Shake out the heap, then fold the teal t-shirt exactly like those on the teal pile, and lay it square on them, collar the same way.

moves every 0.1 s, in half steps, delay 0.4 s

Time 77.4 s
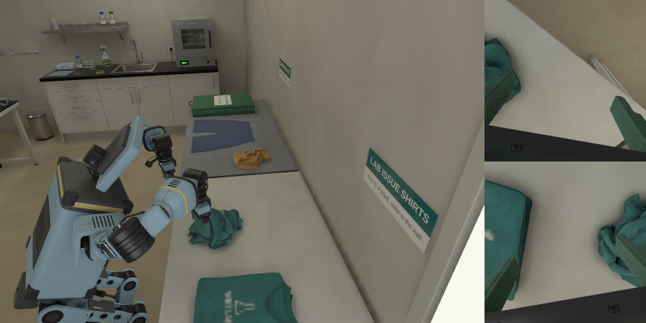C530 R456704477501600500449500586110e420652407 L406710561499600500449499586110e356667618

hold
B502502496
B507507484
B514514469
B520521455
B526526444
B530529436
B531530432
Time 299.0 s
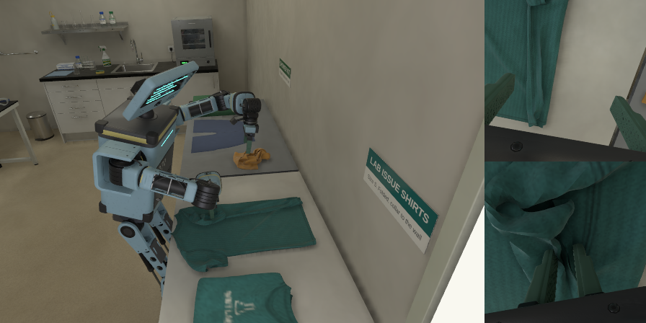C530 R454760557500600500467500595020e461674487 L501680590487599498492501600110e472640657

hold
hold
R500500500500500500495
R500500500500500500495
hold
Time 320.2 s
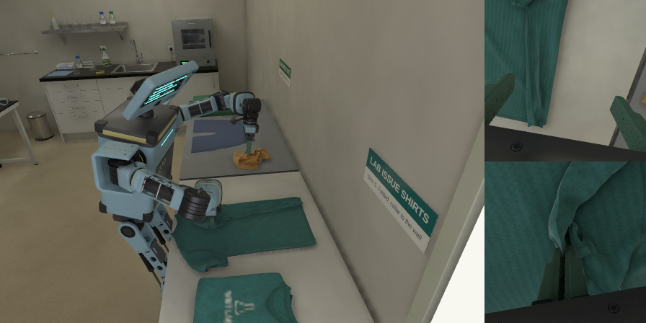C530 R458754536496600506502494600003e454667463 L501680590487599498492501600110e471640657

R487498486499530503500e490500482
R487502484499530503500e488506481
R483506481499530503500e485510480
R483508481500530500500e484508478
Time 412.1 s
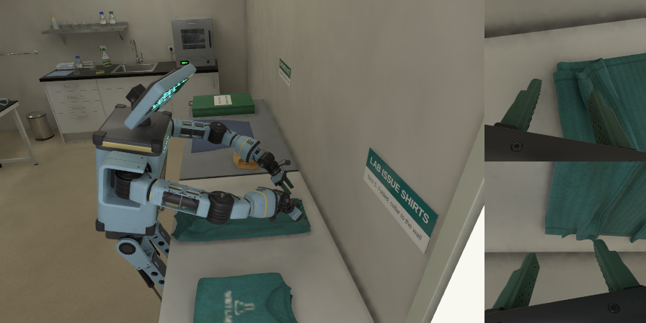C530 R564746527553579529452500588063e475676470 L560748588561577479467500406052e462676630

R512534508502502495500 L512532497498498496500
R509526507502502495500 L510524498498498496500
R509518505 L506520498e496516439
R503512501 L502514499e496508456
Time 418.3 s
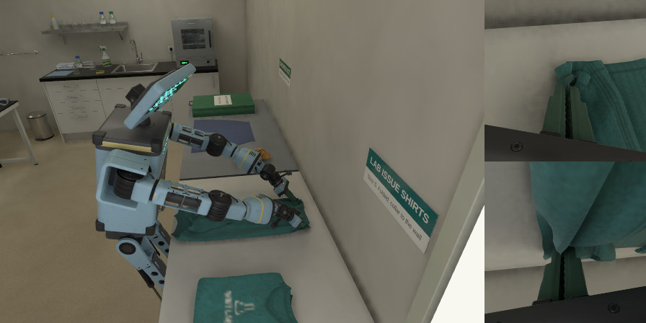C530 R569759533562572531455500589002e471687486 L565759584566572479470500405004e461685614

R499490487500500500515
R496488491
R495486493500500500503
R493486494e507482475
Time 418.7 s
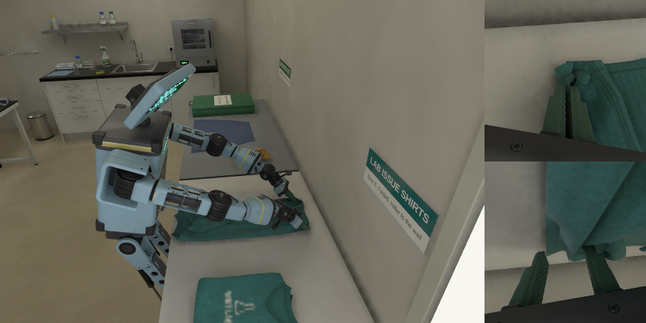C530 R569759531562572531455500589048e471687486 L565759584566572479470500405004e461685614

R494490496e507482480
R495492498e505490485
R496496500
hold
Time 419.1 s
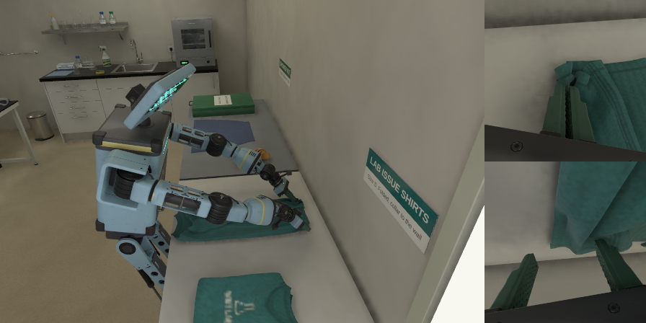C530 R569756529562572531455500589066e472685480 L565759584566572479470500405004e461685614

R498500501500500500503
hold
hold
hold
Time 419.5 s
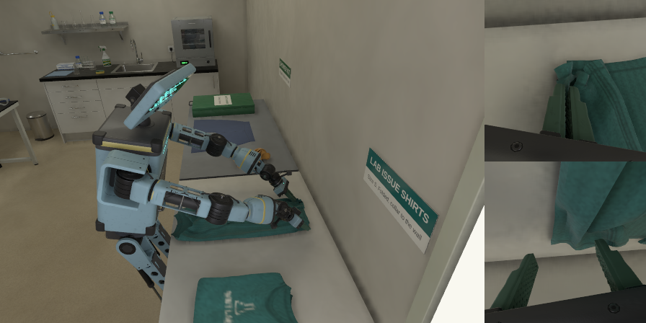C530 R568754528562572531455500589066e473682476 L565759584566572479470500405004e461685614

hold
R500504500501500502500
R499510503501500502496
R500518504502500504500
R500522504504498505500
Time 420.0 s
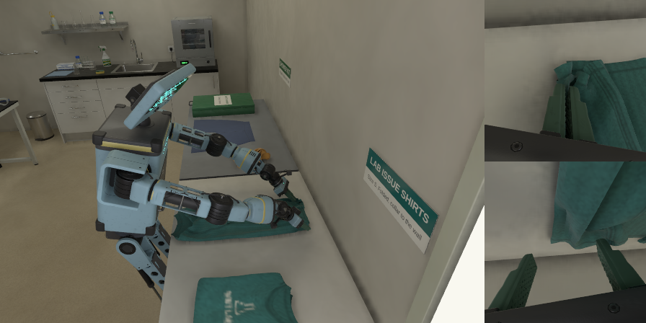C530 R568754529562572531455500589069e473682476 L565759584566572479470500405004e461685613

R500522504
R498520505503500503497
R500516504503500503500
R500510504503500503500
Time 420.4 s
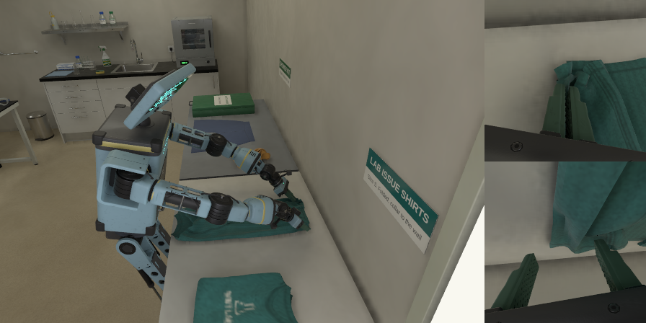C530 R567756529561573532455499589065e473684478 L565759584566572479470500405004e461685613

R498506501
hold
R500502500
hold
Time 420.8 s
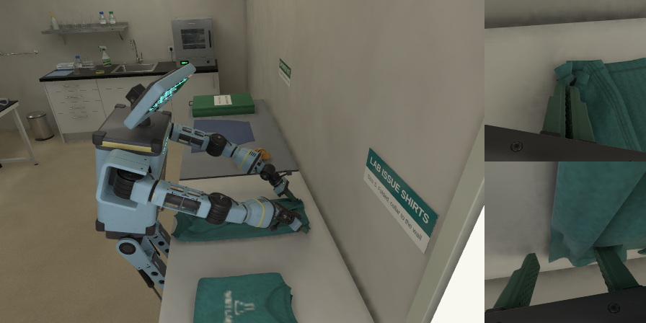C530 R567760530559573534454495589062e471687483 L565759584566572479470500405004e461685613

hold
R499502503500500500490
R500502504500500500479
R498502505
R499504503497500499483
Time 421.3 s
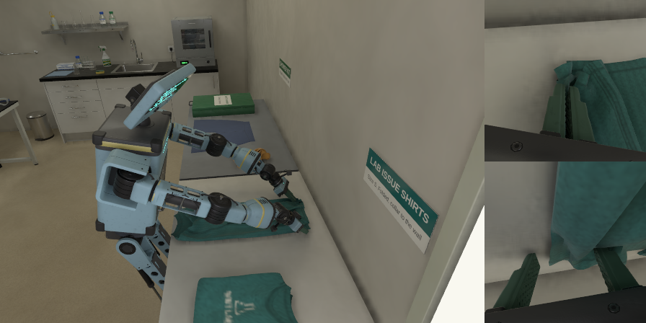C530 R567761530559573535455494589062e471688483 L565759584566572479470500405004e461685613

R499504503
R499504503498500501490
R498506505 L502502499
R497506503498500501490
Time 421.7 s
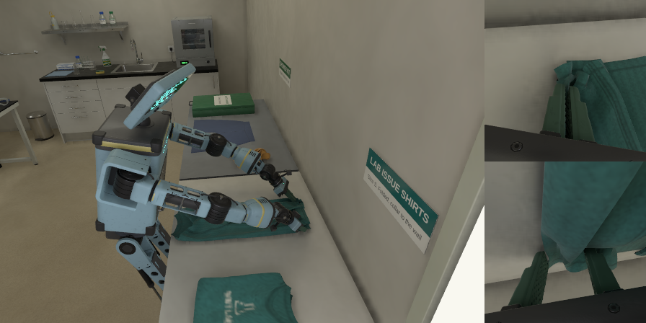C530 R567761531559573535455494589034e471688484 L565759584566572479470500405004e461685613

R498506505
R499506503500500500494
R497506503500500500494
R497508503
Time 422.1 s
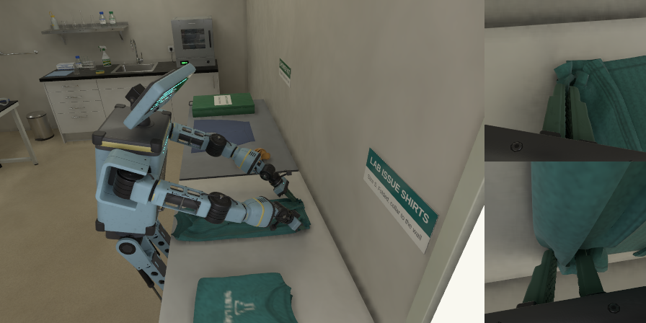C530 R566761532559573535454494589015e471688484 L565759584566572479470500405004e461686613

hold
hold
hold
R496492500496498502500 L499488498
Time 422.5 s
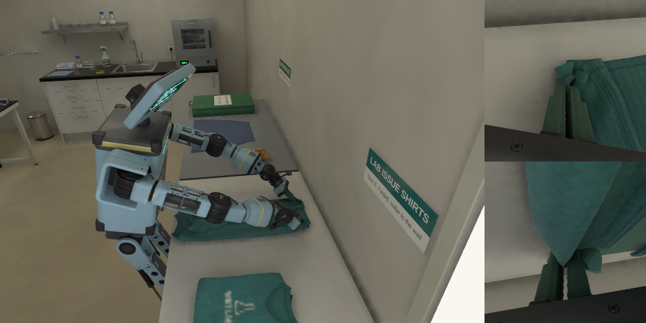C530 R566761533559573535454494589006e471688484 L565759584566572479470500405004e461686613

R493472499492496501500 L495474498503502501500
R490450496487490499490 L485456500508508503500
R479436492483484496500e519440442 L473444498513516505500
R467438490480480498500 L463442500518522506500
R461446490478478500500 L454444500518524507500
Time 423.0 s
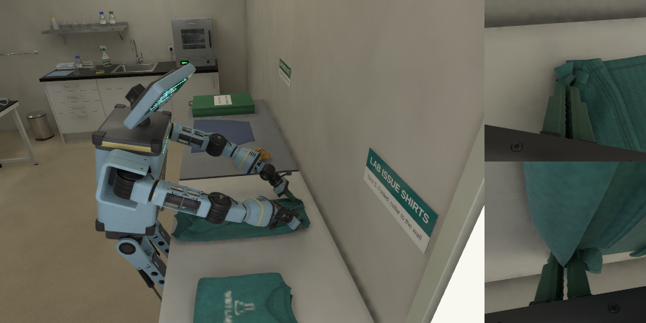C530 R566760533559573535454495589006e472687483 L564758583566572479470500405004e462685615

R455450491478478500500 L452446499519524509500
R452446490479478502500 L449444498517524510500
R450446491479478507500 L446444497517522508500
R448448490482480508500 L445446497517520508500
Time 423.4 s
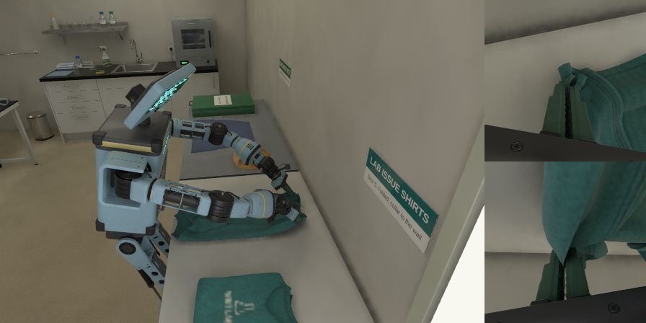C530 R562747532556576532445506583004e475675471 L559747583562576479460508409004e463673627

R446448490482480508500 L445448497515520511500
R446450490483480507500e498448475 L445448497514520512500
R447450492483482507500 L445446497514520512500
R447450492484484509500 L442446496513518510500
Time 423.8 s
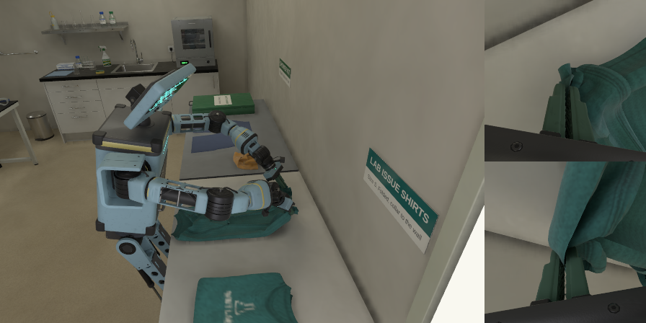C530 R551736531550582529432517571004e476665462 L548735583554582480445517418004e462660638

R447448492486484508500 L444446496513518510500
R449450491486484508500 L445448497513518510500e487452514
R447452492487484510500 L442450496511516511500
R444452491487482510500 L440452497512516512500
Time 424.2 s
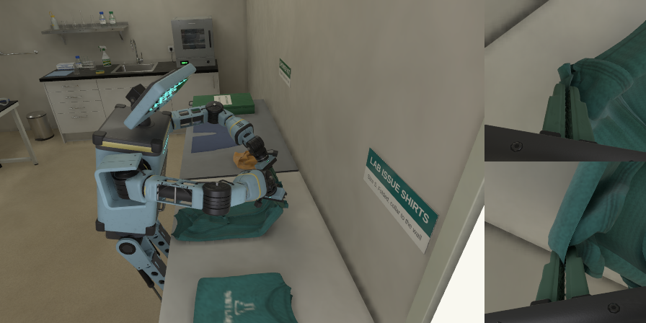C530 R539724529542587525422521558004e475654455 L536723583545587482432520429004e459650644

R441454490487482510500 L438452498512518512500
R440456491485482511500e490460491 L436454497512520512500
R444462491487482510500 L440462497512520512500
R449468493489484509500 L449468498509518511500
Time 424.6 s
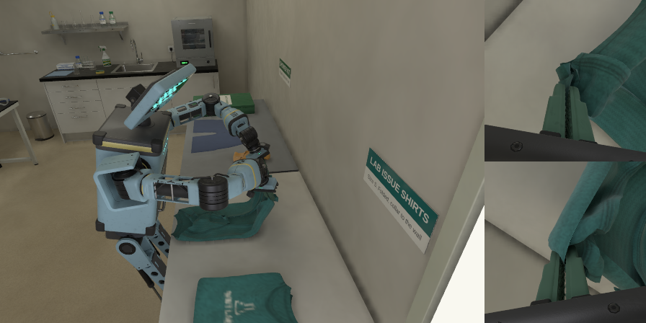C530 R528713528534592521414521546004e473646451 L524711582538591484423521440004e456640648

R458480494491486508500 L460478498508514509500
R472484495492490506500 L471484497508510508500
R485492495495494504500 L485492500504506505500
R495496498 L494498501
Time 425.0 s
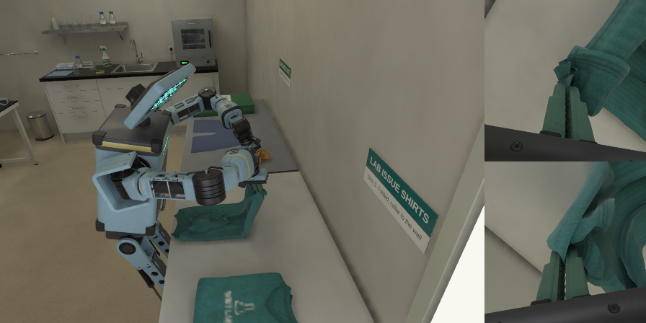C530 R515703527526595517407519532004e471638449 L510701581528595487414519453004e452633651

hold
R502500499498500501500
R502500499
hold
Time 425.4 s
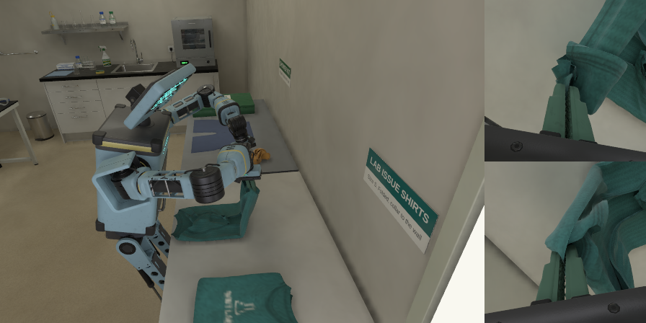C530 R508700526520597514404517524004e470636448 L504698580523597489410517460004e451630651

hold
hold
hold
hold
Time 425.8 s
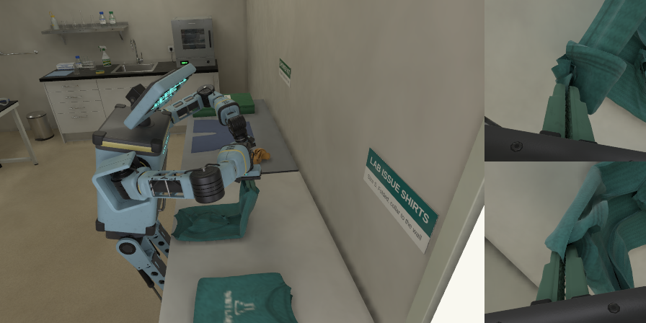C530 R508700526520597514404516524004e470636448 L503698580522597489410516460004e451630651

B499500500
B490499500
B475499499
L494496501 B461499499
B453500499
B454500499
B463499499
B478499500
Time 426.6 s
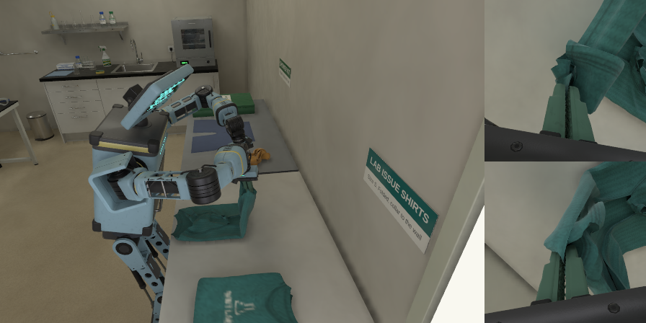C530 R502700525519597514404515524004e465636447 L498699579522597489410516460004e446630650

hold
hold
hold
hold
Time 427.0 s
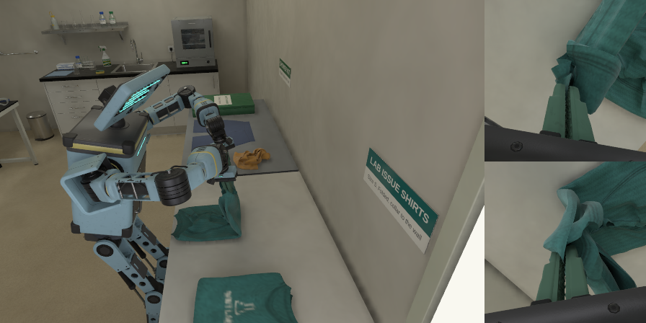C530 R481699523521597514405517525004e446636445 L477697577523597489410517460004e428630648

hold
hold
hold
hold
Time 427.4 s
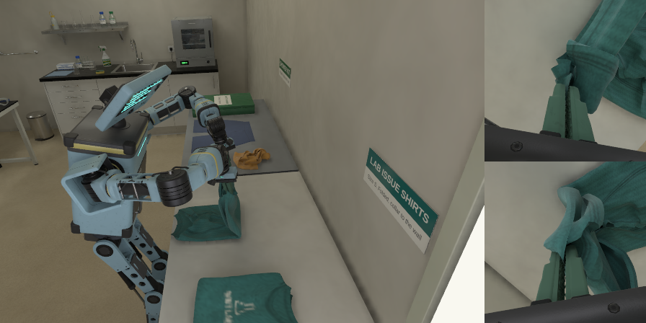C530 R483700523520597514404516525004e444636445 L479698577522597489410516460004e426630648

R487508499 L487508499
R471516497499498503500 L468516501499502503500
R457526496500496504500 L451526501500504504500
R448534496501494506500 L442536501501504506500
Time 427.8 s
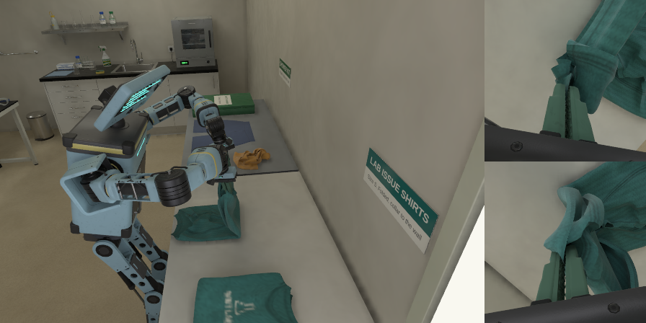C530 R482700523520597514404516525004e444636445 L478698577522597489410516460004e426630648

R443540494499494507500 L439542500501504508500
R443542494499496507500 L438542498501506508500
R443544494501496506500e498514490 L438544498501506506500e496512510
R444546491501496506500 L438548498499504507500e497514508
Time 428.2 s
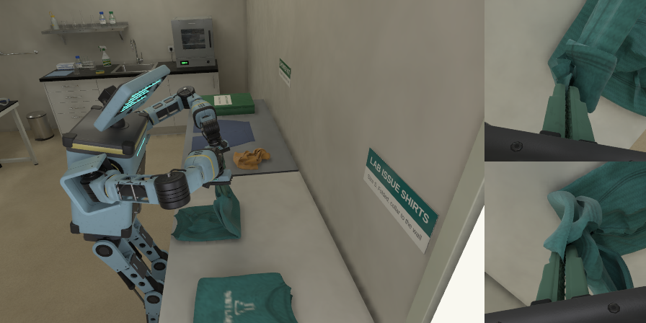C530 R475704523518597515404514523004e444637443 L470702577521597488409515462004e425631651

R446544490498496505500 L440548497499502507500
R447546492498498505500 L442550496499504507500
R445550493501498506500 L443552498
R447550492501496506500 L445552497500504504500
